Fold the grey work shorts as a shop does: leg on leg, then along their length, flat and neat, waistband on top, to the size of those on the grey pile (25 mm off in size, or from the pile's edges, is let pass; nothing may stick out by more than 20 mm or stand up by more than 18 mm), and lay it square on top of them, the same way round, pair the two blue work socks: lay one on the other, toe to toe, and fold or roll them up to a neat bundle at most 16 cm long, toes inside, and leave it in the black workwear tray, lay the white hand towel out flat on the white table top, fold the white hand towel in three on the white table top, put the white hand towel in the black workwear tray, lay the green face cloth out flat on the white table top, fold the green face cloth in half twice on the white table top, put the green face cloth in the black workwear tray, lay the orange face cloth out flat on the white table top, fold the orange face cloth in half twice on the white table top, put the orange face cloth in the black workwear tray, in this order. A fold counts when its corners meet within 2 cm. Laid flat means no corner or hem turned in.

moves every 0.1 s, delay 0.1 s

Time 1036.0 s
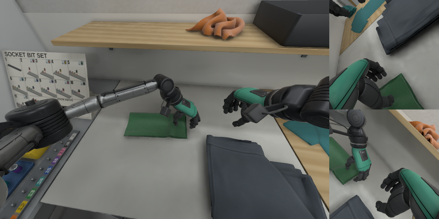C545 R549577323497598517479483596033t515523625i521570625m504571625r487571622l473572610e620555239 L517613344492599506401491508050t515485624i521421625m504421625r487420622l472418609e424560304 E508538

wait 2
L500502500500500499500
L499505500
L499506500500500498500
L499506500
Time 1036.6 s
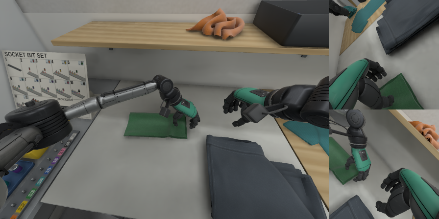C545 R549577323497598517479483596033t515523625i521570625m504571625r487571622l473572610e620555239 L516614344493600506401492508050t515486624i521421625m504421625r487420622l472418609e424561304 E508538

L499507500499500498500
L499507500m500501500
L499506500500500498500
L499505499
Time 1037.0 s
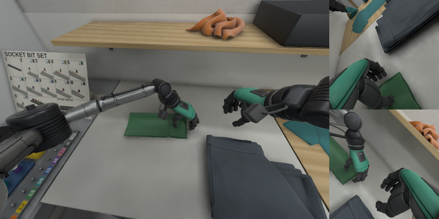C545 R549577323497598517479483596033t515523625i521570625m504571625r487571622l473572610e620555239 L516617344495600505400495508050t515486624i521421625m504421625r487420622l472418609e423563303 E508538

L499503499500500499500
Lt500499500
L500500500
hold
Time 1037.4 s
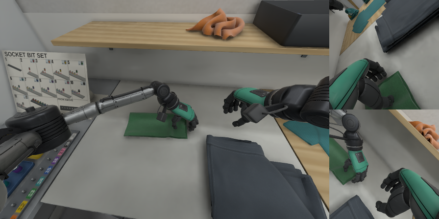C545 R549577323497598517479483596033t515523625i521570625m504571625r487571622l473572610e620555239 L516618344497600505400497508049t515485624i521421625m504421625r487420622l472418609e423564302 E508538

L500500500
L500502500
L500503500
L500504500
L500504500
L500505500
